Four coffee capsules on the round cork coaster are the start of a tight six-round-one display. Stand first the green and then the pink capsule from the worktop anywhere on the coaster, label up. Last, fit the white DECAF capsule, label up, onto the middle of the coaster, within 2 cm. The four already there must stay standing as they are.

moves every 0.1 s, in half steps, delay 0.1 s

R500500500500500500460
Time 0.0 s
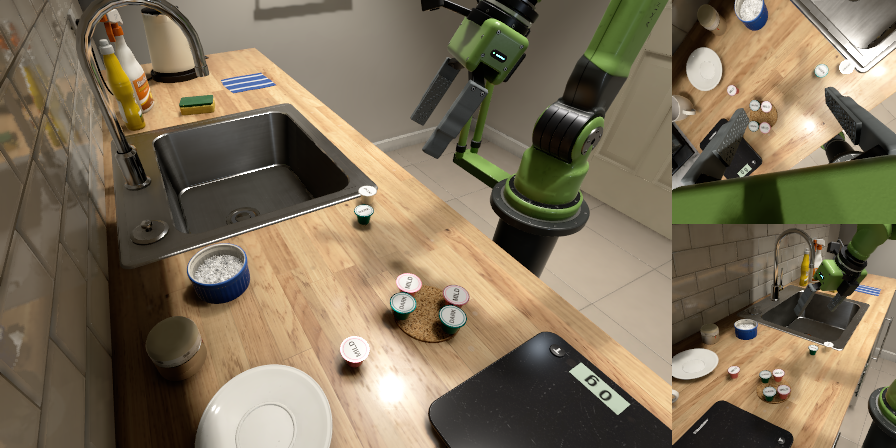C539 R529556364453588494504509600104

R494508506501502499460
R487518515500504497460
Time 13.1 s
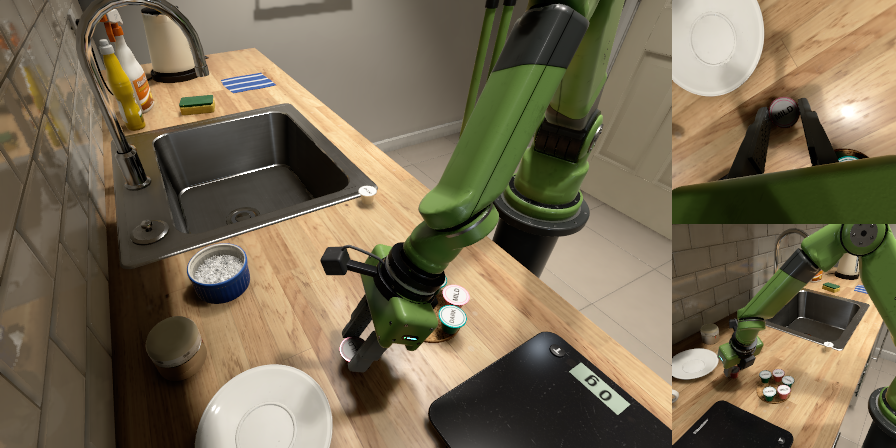C539 R503609314458591494486500599036

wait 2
R500490500
R501476499
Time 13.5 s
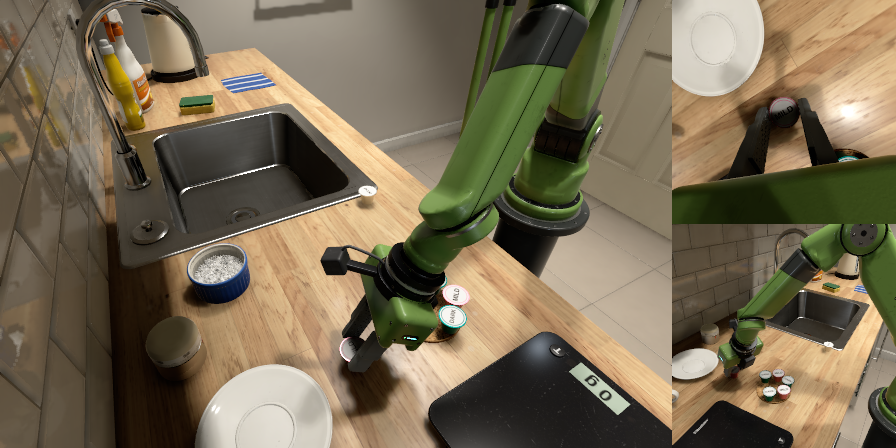C539 R503609314458591494486500599036

R500456500500506500500
R504444501500512500500
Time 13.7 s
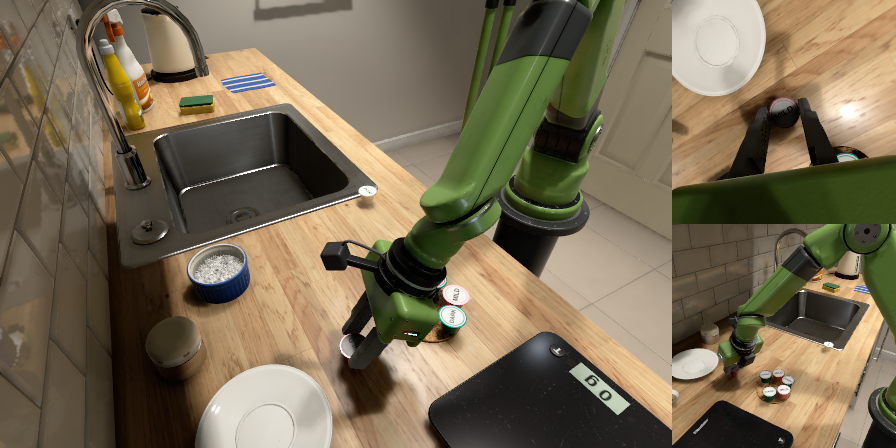C539 R503606314458591494486500599036

R521442510500524500500
R545452520500532500500
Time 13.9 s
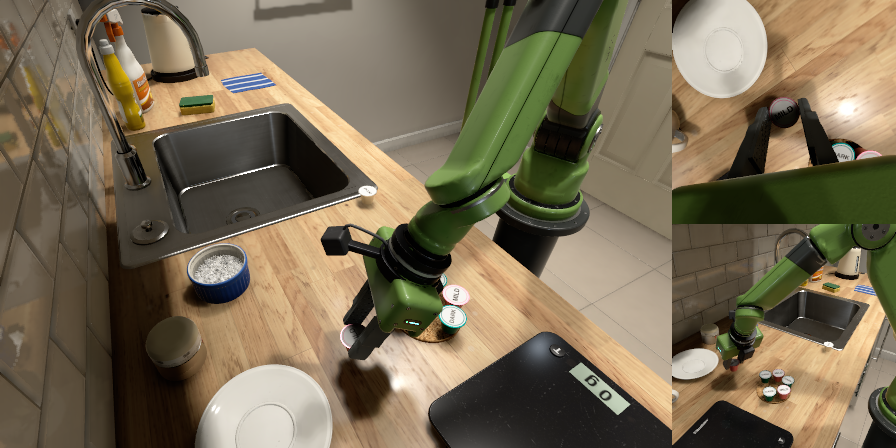C539 R504600314458591496491500600036

R569472530500538500500
R582490535500538500500
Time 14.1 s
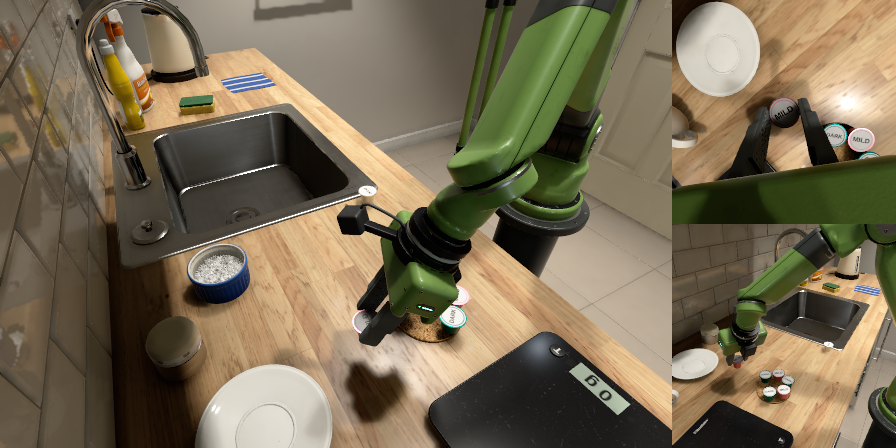C539 R509596316458591501502500600036

R580502533501538499500
R572504530501538499500
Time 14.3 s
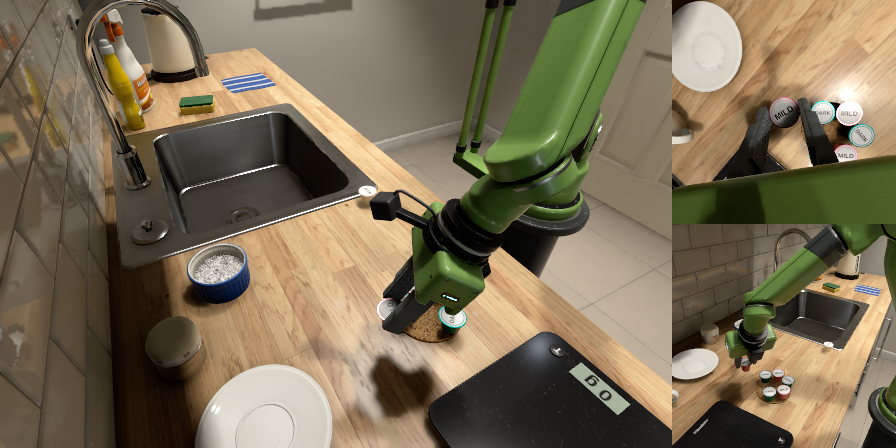C539 R517595319458591506515501599036

R554510523501532499500
R538514516500524500500
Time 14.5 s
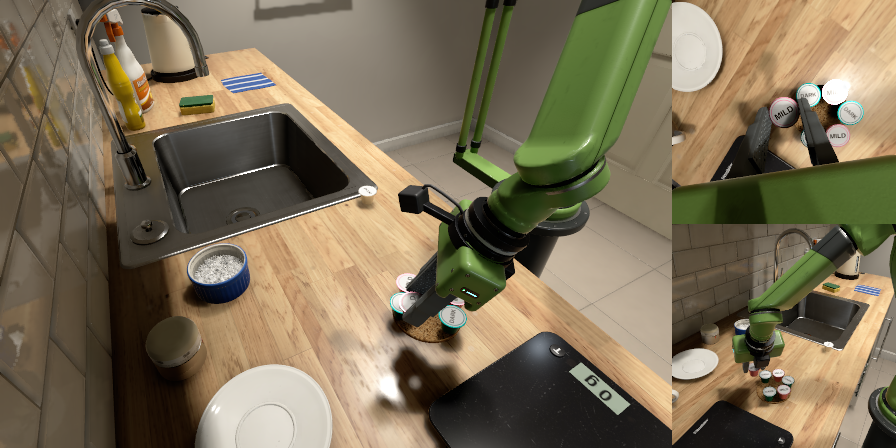C539 R523596322459591511527500596036

R518516507500514500500
R507512504
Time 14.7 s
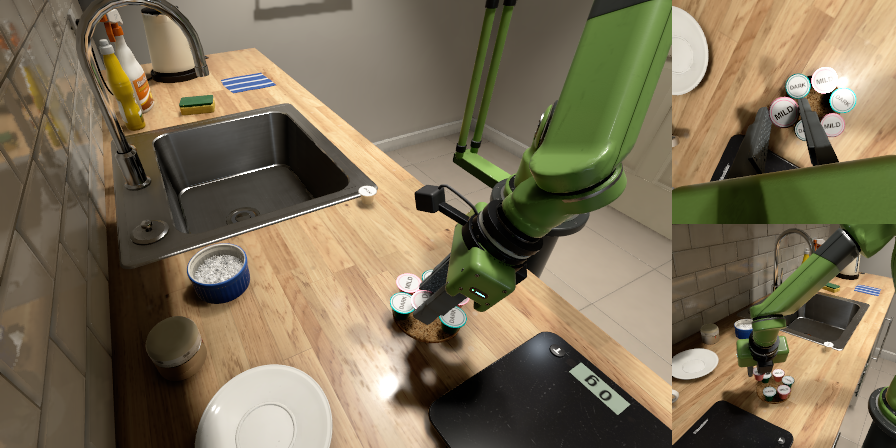C539 R526597324460591514534500594036

R500508500
hold
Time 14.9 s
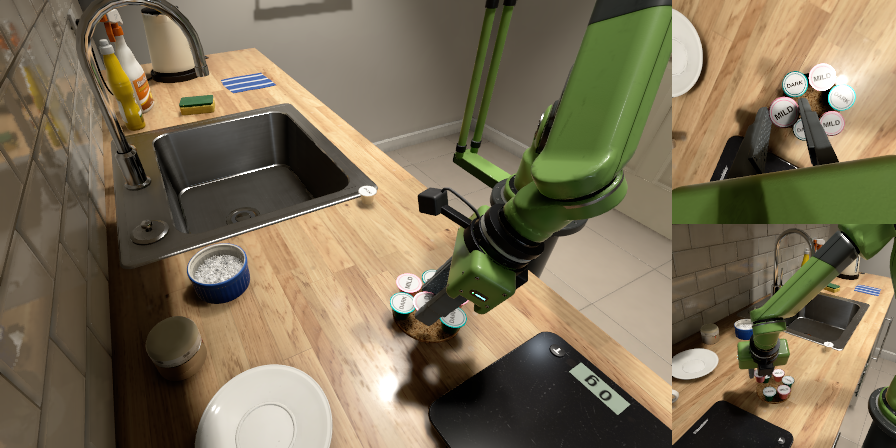C539 R527598324460591515535500594036

hold
R500500500
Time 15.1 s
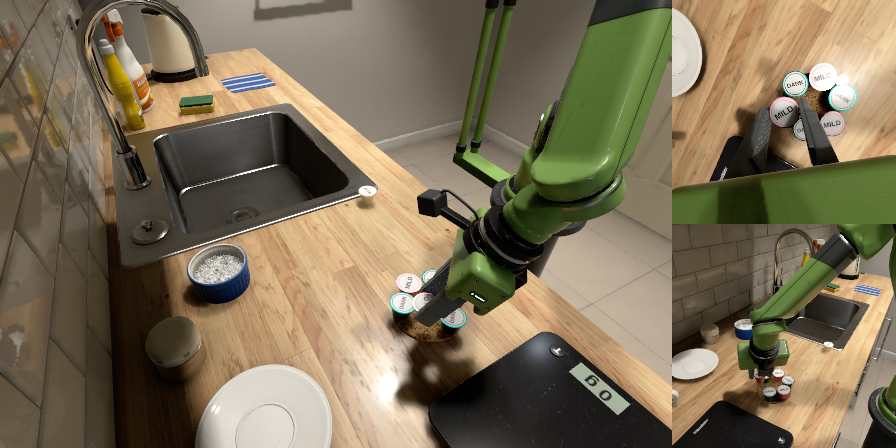C539 R527599324460591515535500594036

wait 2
R500510500
R501520499
R503532500
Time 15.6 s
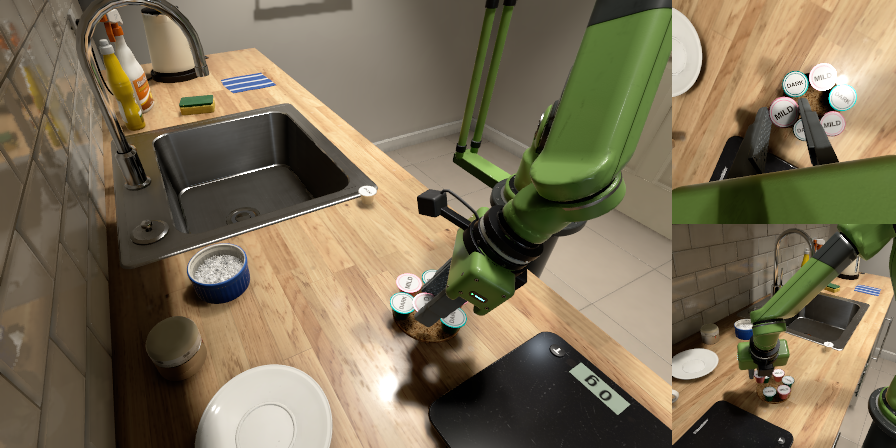C539 R527599324460591515535500594036

R501534499
R501532501
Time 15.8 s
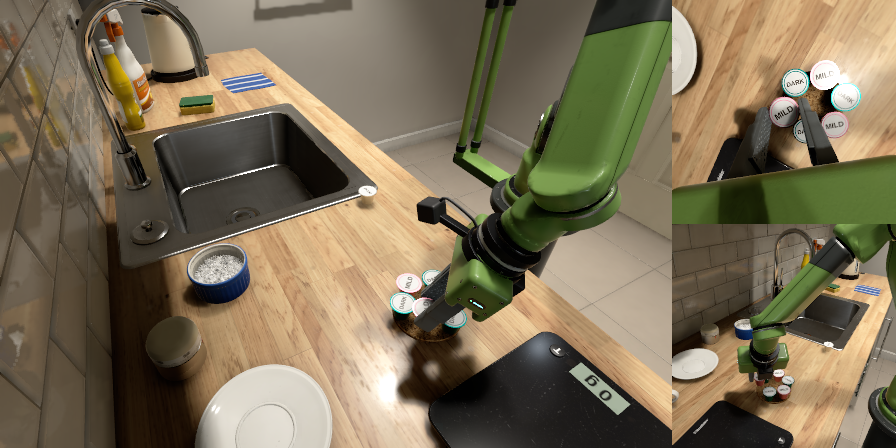C539 R527602324460591515535500594036

R500524500
R500516500
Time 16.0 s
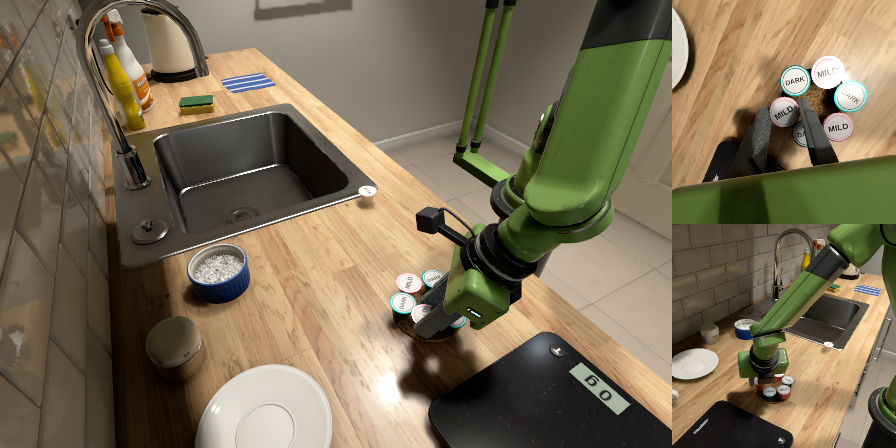C539 R527605324460591515535500594036

R500510500
hold
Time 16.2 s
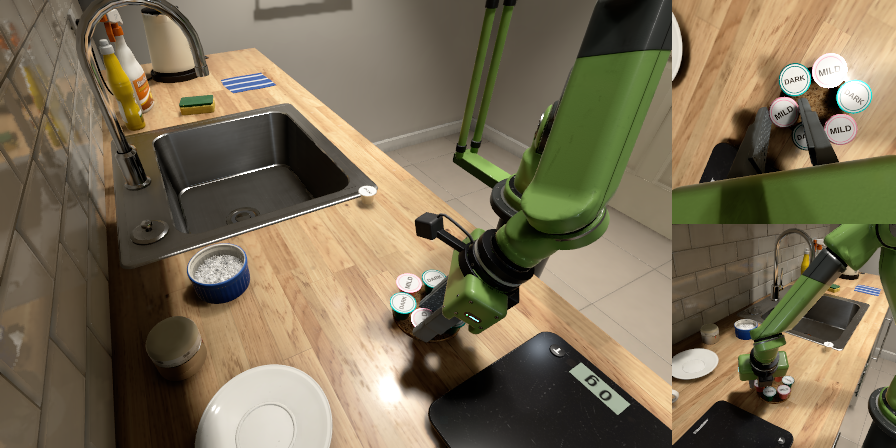C539 R527607324460591515535500594036

hold
hold
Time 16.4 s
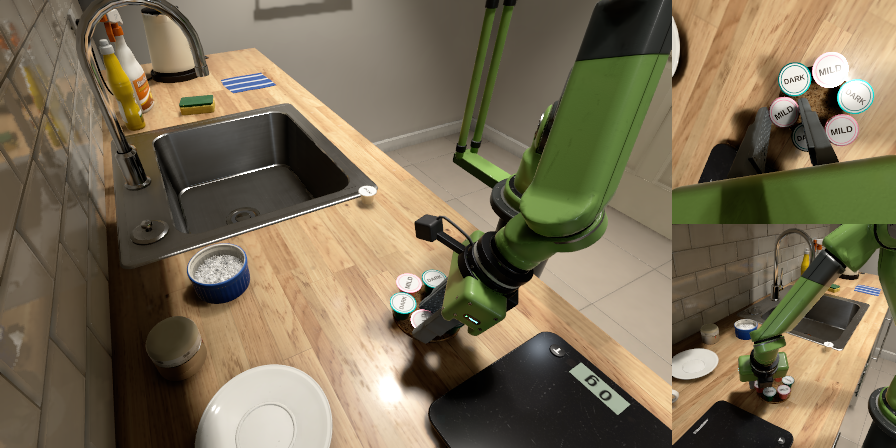C539 R527607324460591515535500594036

R500500500500500500510
R500500500500500500506
hold
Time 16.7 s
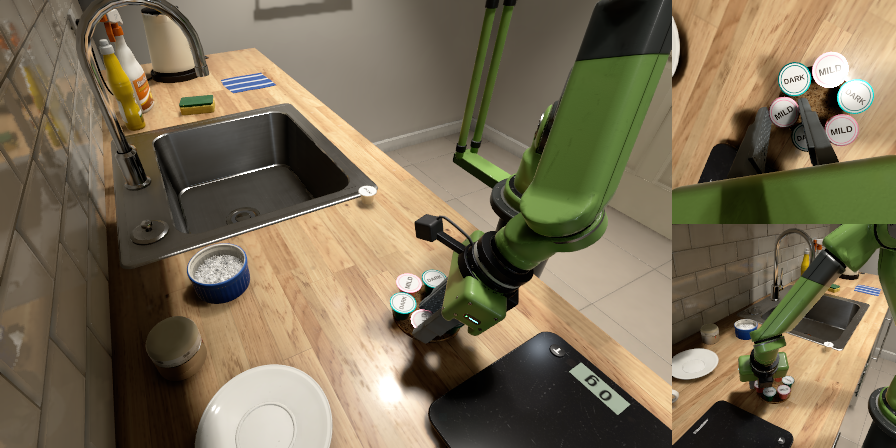C539 R527607324460591515535500594037

hold
hold
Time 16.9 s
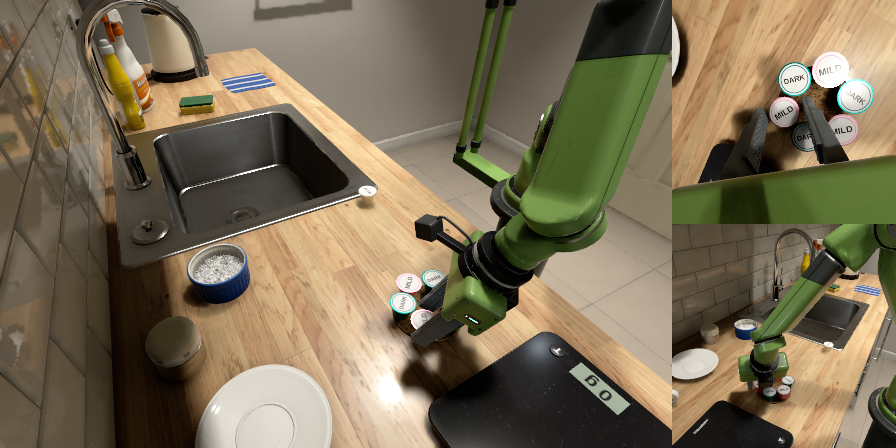C539 R527607324460591515535500594043

hold
R500484500
R500464503
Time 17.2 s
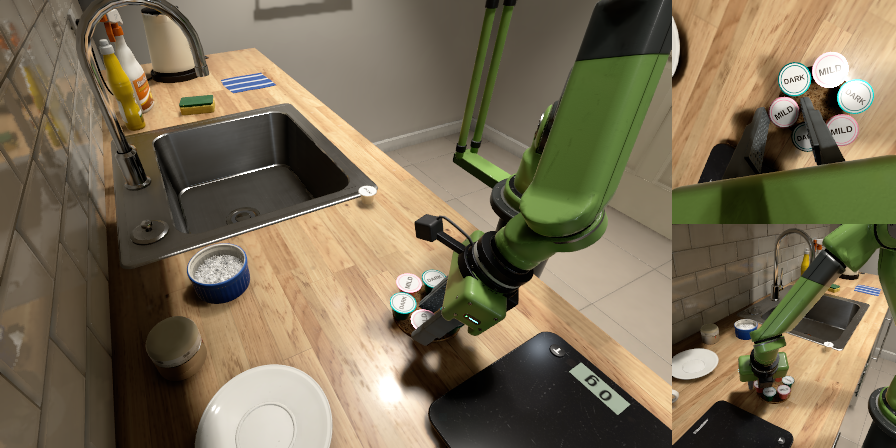C539 R527607324460591515535500594042

R498444516499504496500
R494438537494508491510
